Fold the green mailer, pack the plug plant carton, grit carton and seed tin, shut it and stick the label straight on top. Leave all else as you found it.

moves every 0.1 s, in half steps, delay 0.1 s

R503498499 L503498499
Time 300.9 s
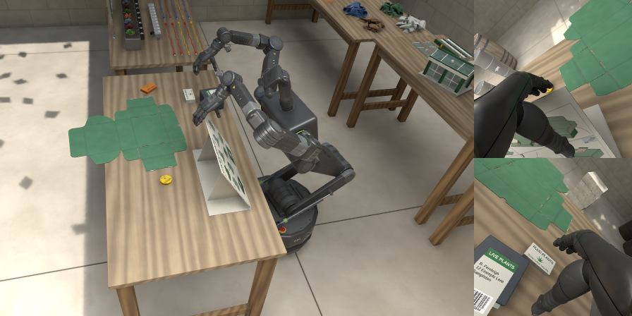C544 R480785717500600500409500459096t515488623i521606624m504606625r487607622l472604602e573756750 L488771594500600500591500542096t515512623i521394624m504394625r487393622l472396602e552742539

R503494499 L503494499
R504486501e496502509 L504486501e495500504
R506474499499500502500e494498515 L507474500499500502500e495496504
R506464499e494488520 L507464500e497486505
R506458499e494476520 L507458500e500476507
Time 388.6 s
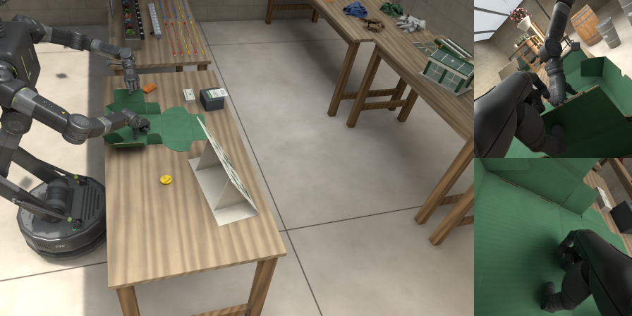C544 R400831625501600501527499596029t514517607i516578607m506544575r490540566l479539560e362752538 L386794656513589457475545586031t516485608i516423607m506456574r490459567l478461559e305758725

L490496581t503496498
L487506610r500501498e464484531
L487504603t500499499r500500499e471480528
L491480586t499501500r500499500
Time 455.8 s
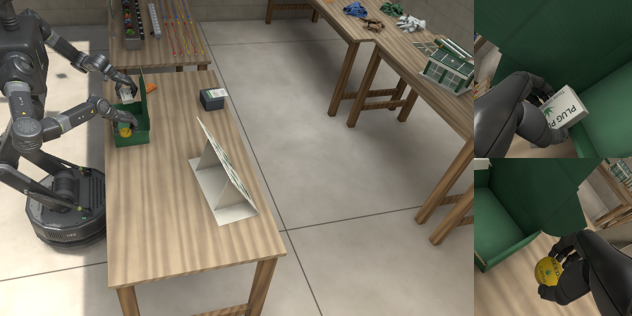C544 R395788583500600500577500564048t515514624i521576625m504577626r487571622l472573609e335730502 L382797656500600500404500472050t515488624i521422625m505423625r487425622l472425609e314782706

L530512404498508499500
L518508439500506500500e525492457
hold
L499498502
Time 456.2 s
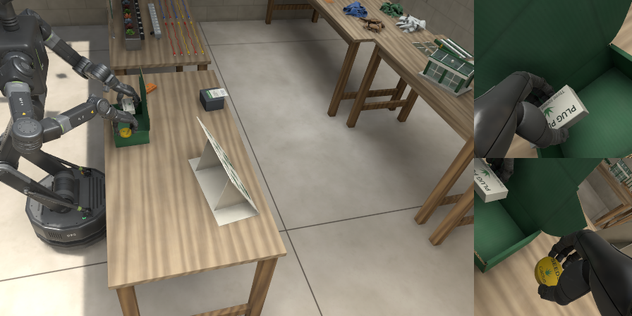C544 R395788582500600500577500564048t515514624i521576625m504577626r487571622l472573609e335730502 L386799642500600501403500476050t515488624i521422625m505423625r487425622l472425609e319781696

hold
L498498503498500499500m499502499r501503499
hold
hold
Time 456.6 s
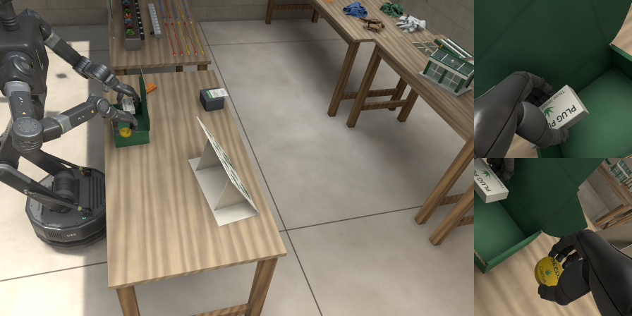C544 R395788583500600500577500564048t515514624i521576625m504577626r487571622l472573609e335730502 L386799642500600500403500476050t515488624i521422625m504423624r487425622l472425609e319781696

Rt499509499
Lt499490499r500501500
L498498503
L497498505
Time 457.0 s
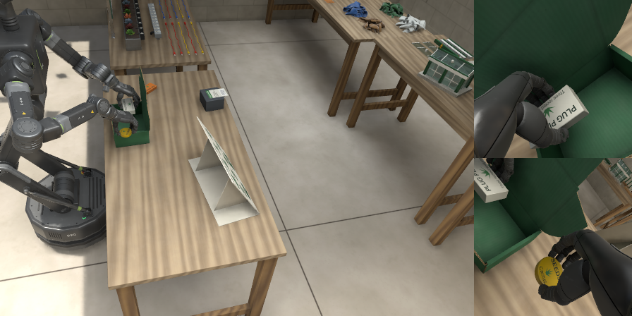C544 R395788583500600500577500564048t514514624i521576625m504577626r487571622l472573609e335730502 L386799642500600500403500476050t515488624i521422625m504423624r487425622l472425609e319781696

hold
hold
hold
L500544500
L500588500
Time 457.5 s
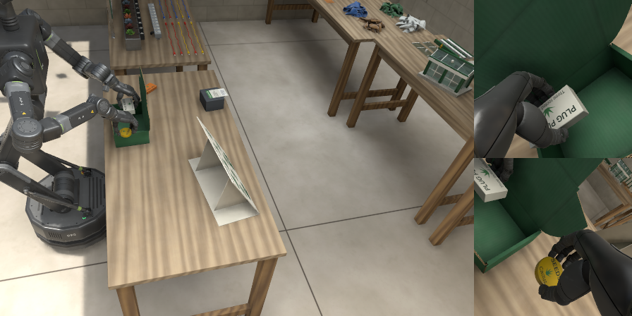C544 R395788583500600500577500564048t514514624i521576625m504577626r487571622l472573609e335730502 L386799643500600500403500476050t515488624i521422625m504423624r487425622l472425609e317782697

L499614502
Rt501509499i499494500m501496499 L499606502500500500500e472518502
L499574502
L499538502t500493500i500503500m500502500
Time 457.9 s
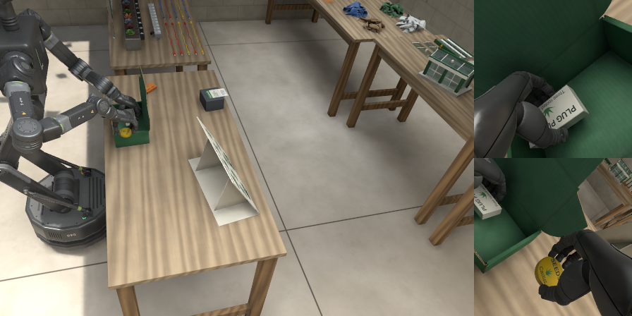C544 R395788583500600500577500564048t514514624i521576626m504577626r487571622l472573609e335730502 L386821643499600500403500476050t515488624i521422625m504423624r487425622l472425609e311786697

L499512502t500498500i500501500m500501500r500501500
Lt500501500i500499500m500499500r500499500l500499500
Lt500501500i500499500m500498500r500498500l500498500
Lt500502500i500498500m500498500r500497500l500497500
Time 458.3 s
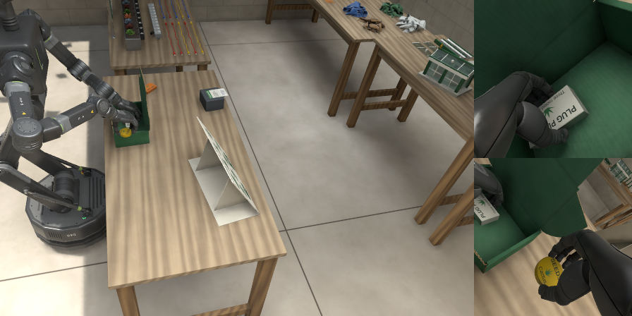C544 R395788583500600500577500564048t515514624i521576626m505577626r487571622l472573609e335730502 L386824643500600500403500476053t515490625i521421625m504422625r487424622l472425609e311786697

Lt500502500i500497500m500497500r500497500l500497500
Lt500505500i500494500m500494500r500493500l500493500
Lt500506500i500492500m500491500r500489500l500487499
Lt500504500l500488499
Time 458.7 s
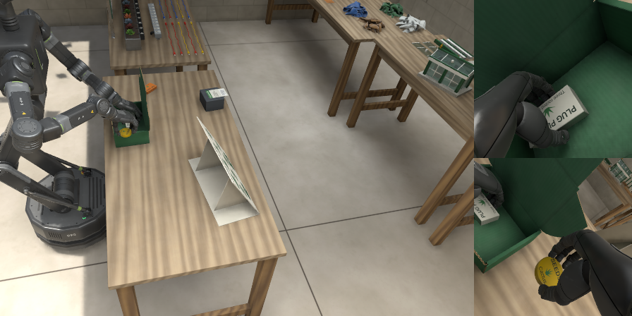C544 R395788583500600500577500564048t515514624i521576626m505577626r487571622l472573609e335730502 L386824643500600500403500476063t515494625i521415625m504416625r487416622l472417609e311786697

hold
Lm500498501
hold
Rt502510499m500496499
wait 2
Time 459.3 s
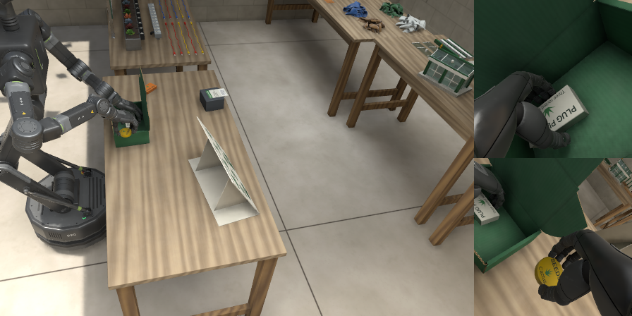C544 R395788583500600500577500564048t515514624i521576626m505577626r487571622l472573609e335730502 L386824643500600500403500476069t515496625i521412625m504411626r487411622l472409608e311786697

L499470502
L499438502
L500410500
L497400505t500503500i500496500m500497500r500496500l500497499
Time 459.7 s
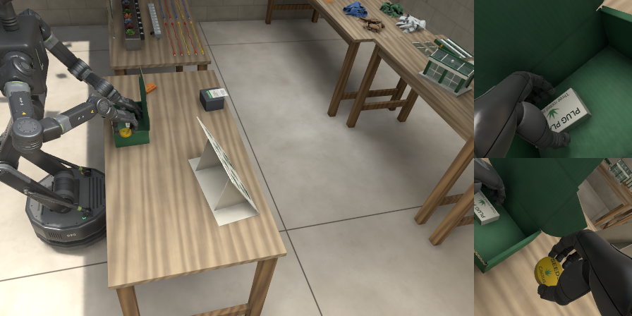C544 R395788583500600500577500564048t516514624i521576626m504577626r487571622l472573609e335730502 L386817643500600500403500476069t515496625i521412625m504411626r487411622l472409608e313784697

L485402529e524480519
L470416557e507484543
Rt500510499 L456438584e483492566
L452462598e464496577
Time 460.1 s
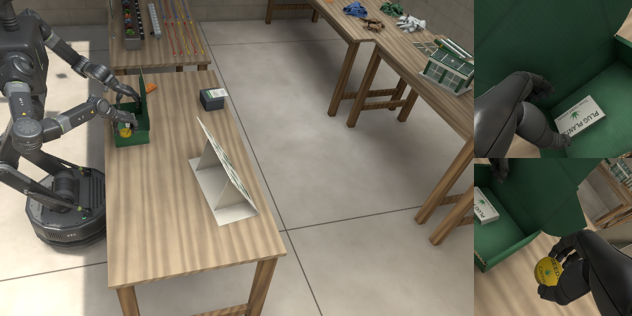C544 R395788583500600500577500564048t516514624i521576626m504577626r487571622l472573609e335730502 L382798650500600500403500476075t515498625i521408625m504408626r487407622l472406608e314782705

L466484610
L485494616
L498502620
L500504619500504500500
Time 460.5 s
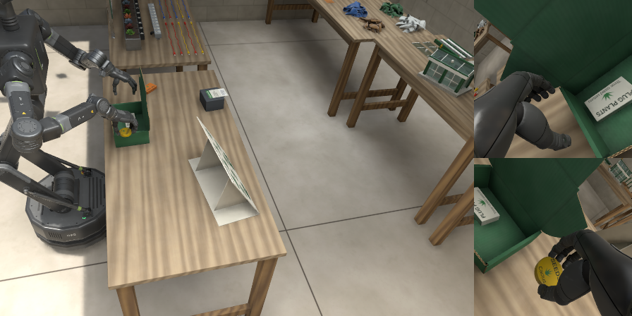C544 R395788583500600500577500564048t516514624i521576626m504577626r487571622l472573609e335730502 L376795672500600500403500476075t515499625i521408625m504408626r487407622l472406607e303780722

L500504619500516500500
L500502619502530501500
L499502621502538501500
Rt499509499i500494499 L498502620500542500500
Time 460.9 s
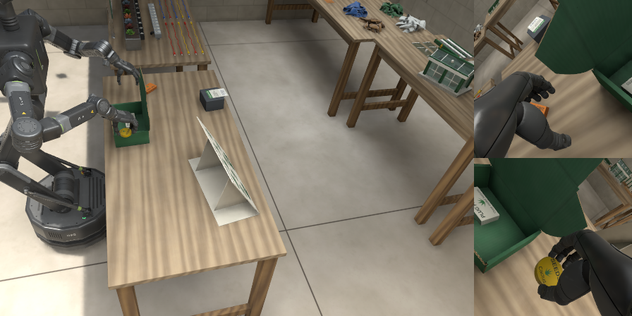C544 R395788583500600500577500564048t516514624i521576626m504577626r487571622l472573609e334730501 L376796696499600501400499491075t515499625i521408625m504408626r487407622l472406607e290771740

L499502621498542499500
L505504615498540499500
L530516586500540500500
L559530553500540500500
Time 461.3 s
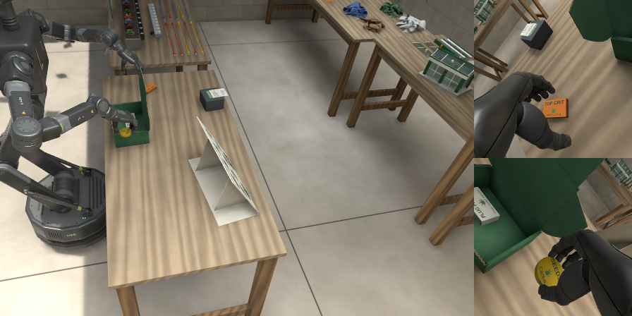C544 R395788583500600500577500564048t514514624i521576626m504577626r487571622l472573609e334730501 L377797720500600500402500519075t515499625i521408625m504408626r487407622l472406607e281759751

L581552524500542500500
L582570511500542500500
L559590502501542498500
L529598500501538498500
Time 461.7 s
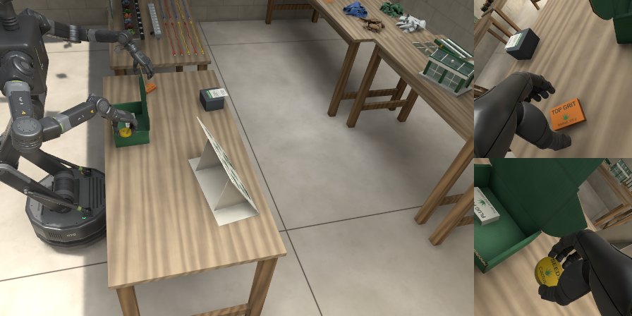C544 R395788583500600500577500564048t514514624i521576626m504577626r487571622l472573609e334730501 L392808725499600499412499547075t515499625i521408625m504408626r487407622l472406607e297763744

L504570501501524498500
L499528502501510498500
L497500501
hold
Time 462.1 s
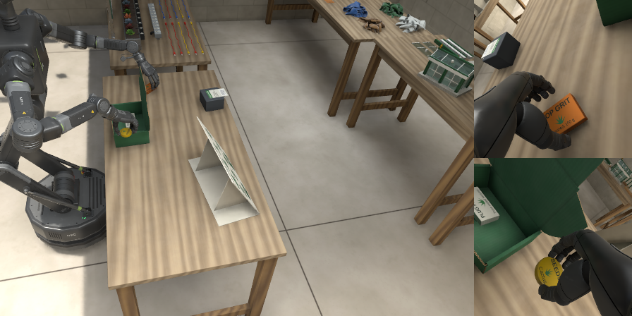C544 R395788583500600500577500564048t514514624i521576626m504577626r487571622l472573609e335730501 L394820725500600500419500559075t515499625i521408625m504408626r487407622l472406607e300765741

Rt501510499i500495499m500497499 L497498501
L497508501
L499524502
L497532501t500499500r500504500l500503501
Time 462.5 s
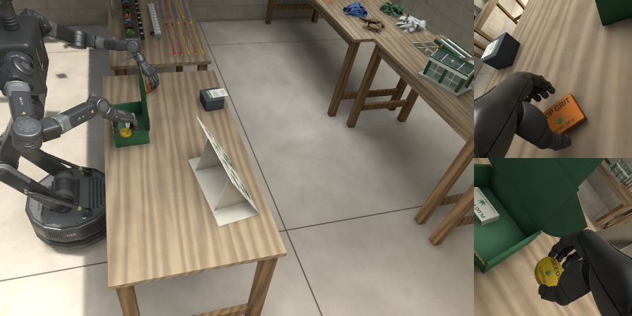C544 R395788583500600500577500564048t515514624i521576625m504577625r487571622l472573609e334730501 L394821725500600500419500559075t515499625i521408625m504408626r487407622l472406607e300766740

L497526501t500496500i500503500m500501499
L500514500t500499500i500502500m500502500r500501500
Lt500499500m500501500r500501500
Lt500494500i500503500m500502500
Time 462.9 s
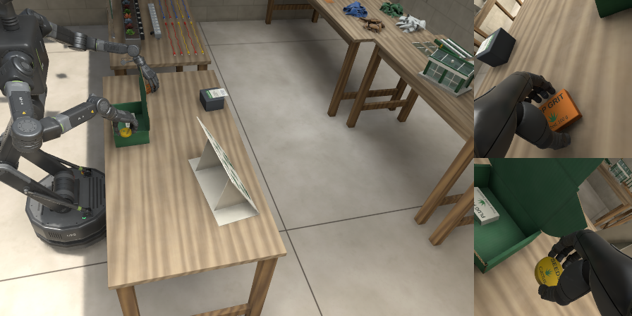C544 R395788583500600500577500564048t515514624i522576625m504577625r487571622l472573609e334730501 L394826725500600500419500559072t515496625i521410625m504409625r487410622l472409608e300767739

Lt500499500i500501500m501500500
Lt500495500i500503500m500502500
Lt500499500i500503500m500503500r500502500l501505501
Lt500496500i500505500m500505500r500504500l501508501
Lt500496500i500505500m500505500r500504500
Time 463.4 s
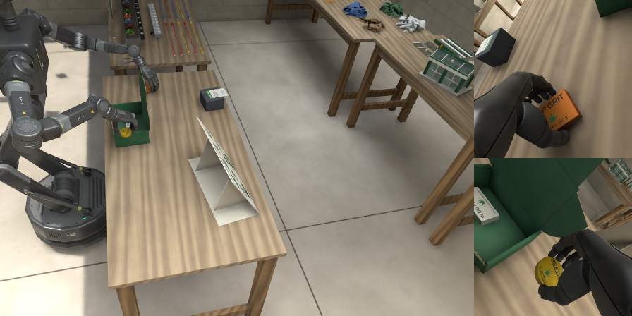C544 R395788583500600500577500564048t515514624i522576625m504577625r487571622l472573609e334730501 L394826725500600500419500559064t515492625i521414625m504413625r487412622l473414609e300767739

Li500505500m500505500r500505500l500505500
Rt502510499 Lt500496500i500505500m500505500r500505500l500504500
Lt500497500i500505500m500505500r500505500l500504500
Lt500496500i500505500m500505500r500505500l500504500
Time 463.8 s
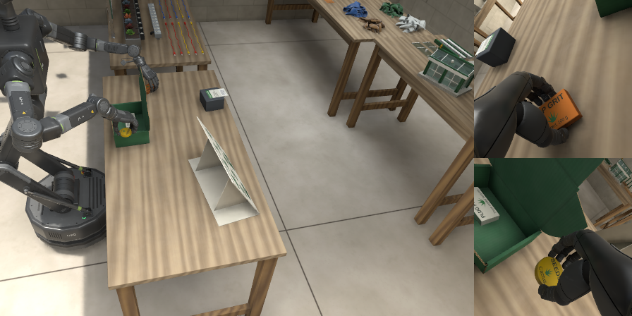C544 R395788583500600500577500564048t515514624i522576625m504577625r487571622l472573609e334730501 L394826725500600500419500559054t515488625i521419625m504419625r487418622l473420609e300767739

Lt500501500i499500500m500505500r500505500l500504500
Li500499500m500505500r500505500l500504500
Lt500498500i500501500m500500499r500505500l500502500
Lt500492500i500504500
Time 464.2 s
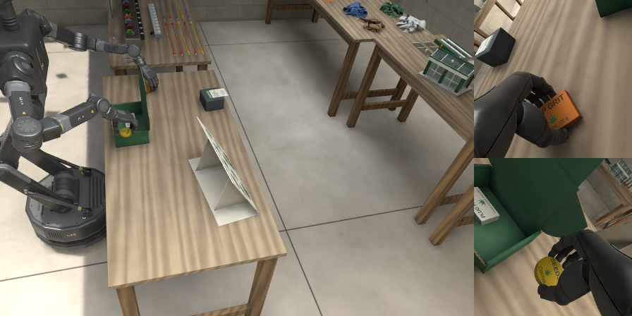C544 R395788583500600500577500564048t516514624i522576625m504577625r487571622l472573609e334730501 L394826725500600500419500559054t515490625i521420625m504423625r487424622l473424609e300767739

Lt500489499i500506500m500500499r500502499
Lt500490499m500502500r500503499
Li500505499m500503500
Li500506499r501502500
hold
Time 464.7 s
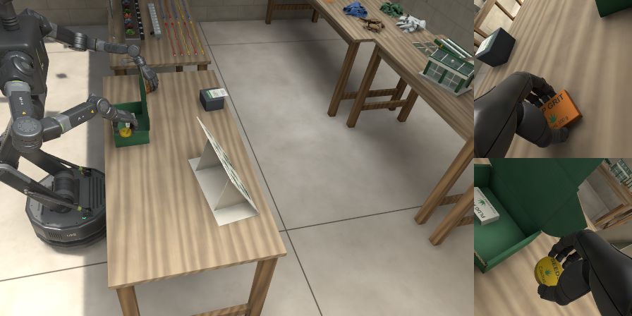C544 R395788583500600500577500564048t516514624i522576625m504577625r487571622l472573609e334730501 L394826725500600500419500559051t516488625i521421625m504422625r487424622l473424609e300767739

Li500505500
Rt500509499
hold
hold
L498498499
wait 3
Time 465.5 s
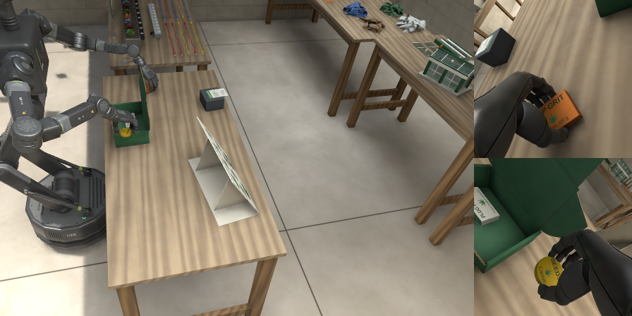C544 R395788583500600500577500564048t516514624i522576625m504577625r487571622l472573609e334730501 L394826725500600500419500559051t516488625i521421626m504422625r488424622l473424609e300767739

L498480499
L498458499
L500426500
L499410502
L499430502
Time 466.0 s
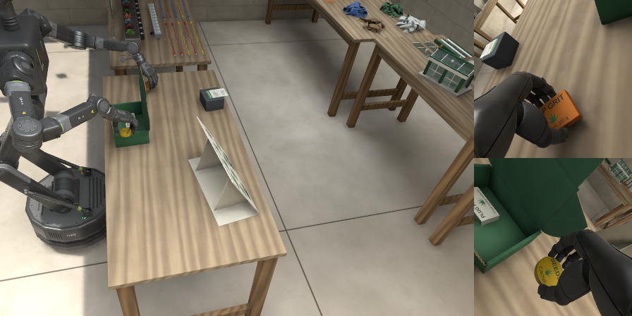C544 R395788583500600500577500564048t516514624i522576625m504577625r487571622l472573609e334730501 L394816725500600500419500559051t516488625i521421626m504422625r488424622l473424609e299764742

hold
hold
hold
hold
